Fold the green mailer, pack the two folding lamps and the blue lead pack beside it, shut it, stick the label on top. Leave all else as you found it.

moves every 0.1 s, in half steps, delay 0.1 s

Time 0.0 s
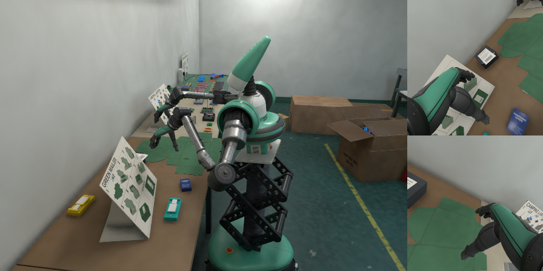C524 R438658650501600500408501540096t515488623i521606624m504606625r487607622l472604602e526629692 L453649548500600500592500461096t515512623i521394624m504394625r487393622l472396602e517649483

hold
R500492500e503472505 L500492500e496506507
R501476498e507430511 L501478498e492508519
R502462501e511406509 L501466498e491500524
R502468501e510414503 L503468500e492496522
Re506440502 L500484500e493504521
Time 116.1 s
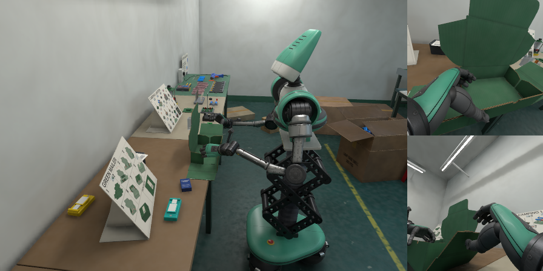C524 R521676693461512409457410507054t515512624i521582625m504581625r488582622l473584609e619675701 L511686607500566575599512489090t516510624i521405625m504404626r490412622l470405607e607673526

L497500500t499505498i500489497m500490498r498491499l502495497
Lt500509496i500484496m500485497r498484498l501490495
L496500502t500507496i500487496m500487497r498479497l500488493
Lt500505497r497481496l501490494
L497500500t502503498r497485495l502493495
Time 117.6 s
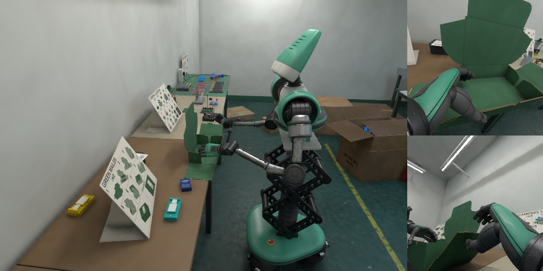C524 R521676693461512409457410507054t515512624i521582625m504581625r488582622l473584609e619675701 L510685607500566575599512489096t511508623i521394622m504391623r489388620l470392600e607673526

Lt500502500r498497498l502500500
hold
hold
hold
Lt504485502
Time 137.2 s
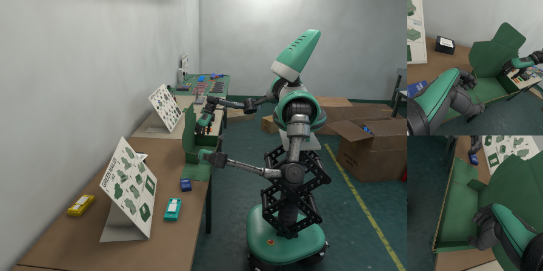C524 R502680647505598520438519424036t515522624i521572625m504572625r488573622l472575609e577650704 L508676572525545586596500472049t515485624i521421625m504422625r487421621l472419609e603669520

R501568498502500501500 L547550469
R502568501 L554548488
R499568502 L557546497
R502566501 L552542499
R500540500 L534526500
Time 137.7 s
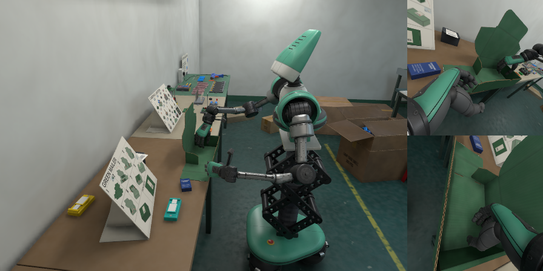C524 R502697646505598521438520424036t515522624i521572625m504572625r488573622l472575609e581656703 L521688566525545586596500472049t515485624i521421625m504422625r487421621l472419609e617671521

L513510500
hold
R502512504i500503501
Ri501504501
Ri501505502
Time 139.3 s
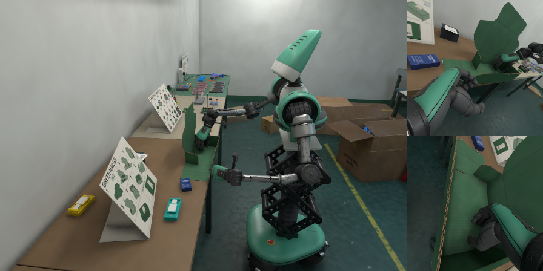C524 R502699646503598520437517424035t515522624i521570624m504572625r488573622l472575609e582656702 L524690566525545586596500472049t515485624i521421625m504422625r487421621l472419609e618671522

Ri501512502
Ri501512502
Ri501513502 L501502521
Ri501513502 L505502553
Ri501514502 L496500564
L473500545
R503518503i501514502 L450500523
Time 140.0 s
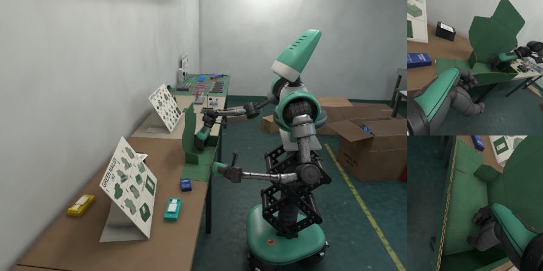C524 R502699646503598520437517424035t515522624i521570625m504572625r488573622l472575609e582656702 L524690576525545586596500472049t515485624i521421625m504422625r487421621l472419609e617672524

Ri501514502 L440500516
Ri501515502 L442498520
L446498528500498500500
Ri501516502 L453498539
Ri501516502 L462500546
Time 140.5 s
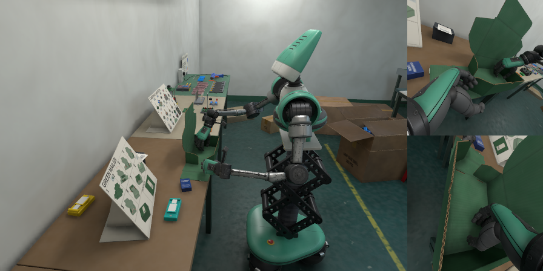C524 R502699646503598520437517424035t515522624i521570625m504572625r488573622l472575609e582656703 L510690582525545586596500472048t515485624i521422625m504422625r487421621l472419609e603674528

Ri501517502 L475500552
L490500556
L507500555
Ri501518501 L524502546i501498500
L529504531
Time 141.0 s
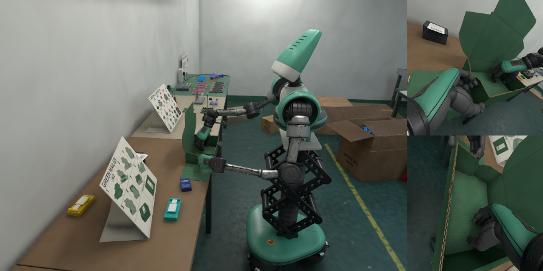C524 R502699646503598520437517424035t515522624i521570626m504572625r488573622l472575609e582656703 L508689595525545586596500472049t515485624i520422625m504422625r487421621l472419609e602675532

Ri501519501 L517502514i501500500
Li501501501
hold
Ri502519500
Ri502520500 L497502500i500502500
hold
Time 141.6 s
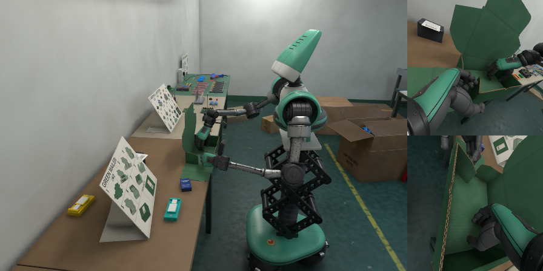C524 R502699646503598520437517424035t515522624i521571625m504572625r488573622l472575609e582656703 L512690598524545586596500472049t515485624i522421626m504422625r487421621l472419609e604676532

L497504500i499502499
L497506500
hold
Ri501520502
hold
L499502502t500497500i500503500m500502500r500503500l500502500
L504502517t500492500i500508500m500508500r500508500l500508500
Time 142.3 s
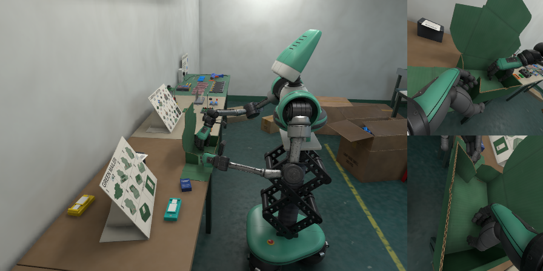C524 R502699646503598520437517424035t515522624i521571625m504572625r488573622l472575609e582656703 L512690598524545586596500472048t515485624i521422625m504422625r487422621l472419609e604676532

L511504530t500488500i500512500m500512500r500512500l500511500
Ri501521501 L510504529t500489500i500498500m500512500r500512500l500511500
L500504518t500490500m500512500r500511500l500512500
L495502512t500491500m500505500r500505500l500505500
L495502509t500501500i500506500m500498500r501500500
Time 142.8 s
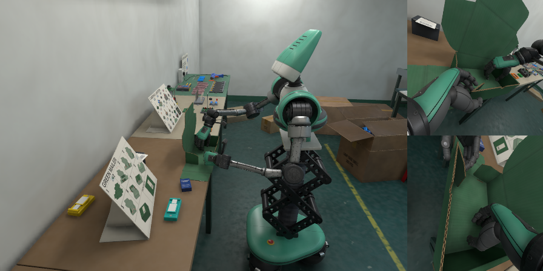C524 R502699646503598520437517424035t515522624i521571626m504572625r488573622l472575609e582656703 L513691604525545586596500472023t515469624i521423625m504438625r487438622l472436609e605677534

Ri501522500 L497502510t500500499i500510500m500497500r500498500
L497502510t500499498i500509499m500498499
Lt500496498i500507499m500503499r500503500l501502500
L496502502t500496499
L494502501
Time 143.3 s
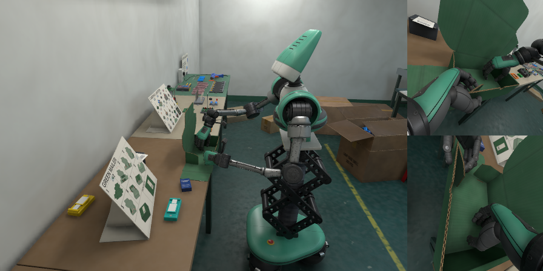C524 R502699646503598520437517424036t515522624i521572625m504572625r488573622l472575609e582656703 L514691606525545586596500472018t515468623i521434625m504437624r488439622l473437609e605677535

Ri502522501 Ll500501500
L497502500t501495499m500501500
L498502499
L498502499t501494499m500502500l500501500
Li500502500r500501500
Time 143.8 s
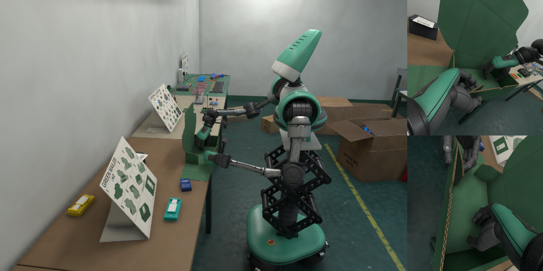C524 R502699647503598520437517424036t515522624i521572625m504572625r488573622l472575609e582656703 L514691606525545586596500472015t515467623i521435625m504438625r488440622l473438609e605677535

Lt501495499i500503500
Lt501494499i500503500m500503500r500501500l500501500
Lr500501500
L497502497t500498500i500501500m500501500
L497502495t500501500i500498500m500498500r500499500l500499500
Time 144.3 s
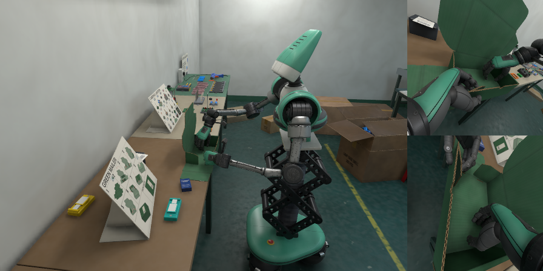C524 R502699647503598520437517424036t515522624i521572625m504572625r488573622l472575609e582656703 L514691605525545586596500472012t515466623i521437625m504440625r488441622l473439609e605677534

Ri501522501 L495502488t500502500i500497500m500497500r500498500l500498500
L492502478t500503500i500497500m500497500r500497500l500497500
L490502468t500503500i500497500m500497500r500497500l500497500
L489502460t500504500i500496500m500496500r500495500l500496500
R500520500 L488502451t500511501i500490500m500489500r500491500l500486500
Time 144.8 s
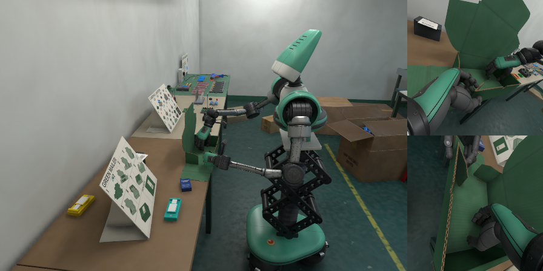C524 R502699646503598520437517424036t515522624i521572626m504572625r488573622l472575609e582656703 L513691599524545586596500472022t515470623i521431625m504435625r488437622l472435609e605676532

L486502442t500514501i500486500m500487500r500486500l499485500
L482502431i500489500r500487500l500488500
L480500421t500507500i500497500
L492492418i500503500
L508480421
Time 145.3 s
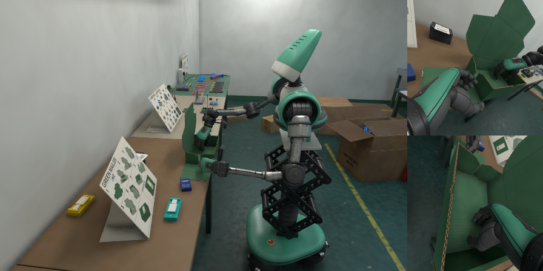C524 R502699646503598520437517424036t515522624i521572626m504572625r488573622l472575609e582656703 L510690581524545586596500472048t515484624i521420625m504422625r488421622l472419610e604673527

L513480446i500502500
Ri501523500 L505490475
hold
hold
L496502502
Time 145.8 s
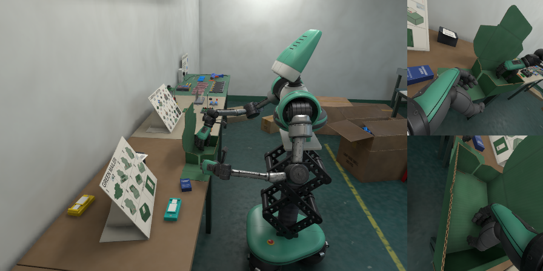C524 R502699646503598520438517424036t515522624i521572625m504572625r488573622l472575609e582656703 L512687574525545586596500472048t515485624i521422625m504422625r488421622l472419610e606672523

hold
L485502503492500501500
L452500507463500503500
L421496510438500506500
L406496510426498509500
L405498512423496509500
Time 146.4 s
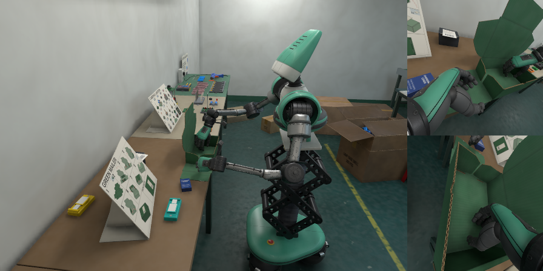C524 R502699647503598520437517424036t515522624i521572625m504572625r488573622l472575609e582656703 L501687575523569569596495472048t515485624i521422625m504422625r488421622l472419610e591665519

Ri502523500 L405500512421496510500
L405500512423496512500
L405502515424498510500
L415510515433498509500
L448530509458498507500
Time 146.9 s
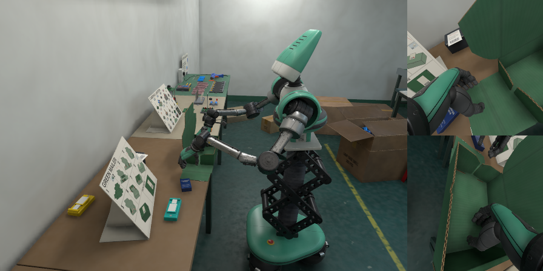C524 R502699647503598520437517424036t515522624i521572625m504572625r488573622l472575609e582656703 L477688576514598510597488480048t515485624i521422625m504422625r488421622l472419610e565654529

L482554503
Ri501523500 L498566499497500500500
L504560498
L511534499
L520512498500498500500
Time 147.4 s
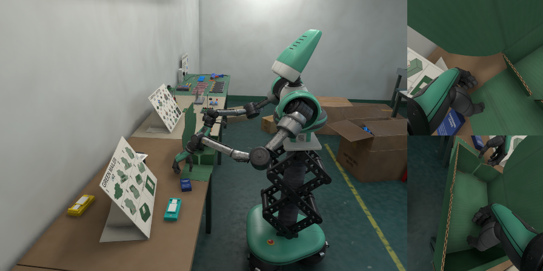C524 R502699647503598520437518424036t515522624i521572625m504572625r488573622l472575609e582656703 L474700576512599498598488482048t515485624i521422625m504422625r488421622l472419610e566657531

L528508494500494497500
Ri501522501 L530508491500490497500
L530510491500488497500m500502500
L533512491499488494500i500503500m500506500
Ri500522501 L533512491499488494500i500505500m500508500
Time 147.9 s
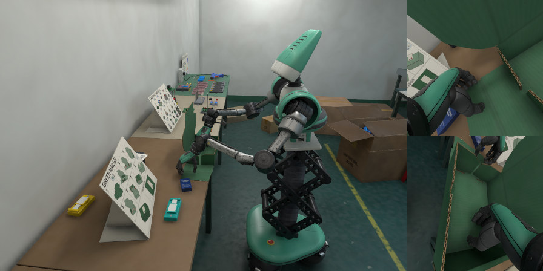C524 R502699646503598520438517424036t515522624i522572625m504572625r488573622l472575609e582656703 L480699575510600499599490489053t515485624i521418626m504415626r488421622l472419610e571659527

L529504493499490494500m500510499
L514474496i500507500m500512499
Ri499521500 L498450499i500507499m500512498
L494458501m500511498
Ri499517500 Li500499500m500504499
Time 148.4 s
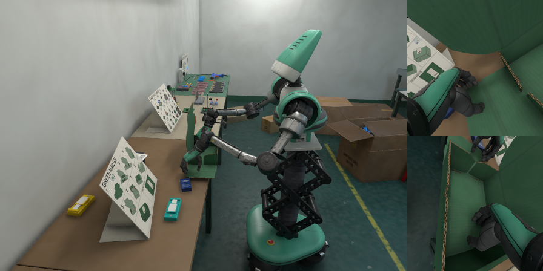C524 R502698646503598519438517423038t515522624i521577626m504572625r488573622l472575609e582656703 L484693574511599499599489495045t515485624i521425625m504425625r488421622l472419610e571658525

Ri499515500 Li500497500m500496501
Ri500514500 Lm500495501
Ri500513500 L494502501m500496501
Ri500512500
Ri500511500 Le506516518
